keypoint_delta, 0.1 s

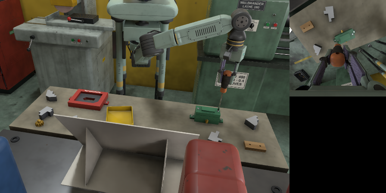R 360 468 895, 0 100 0, -82 0 57, 31. Base. Camera 1594, 2 54 84, 100 -3 0

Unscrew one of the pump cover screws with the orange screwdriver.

R500503500498500528499500476 B500500500
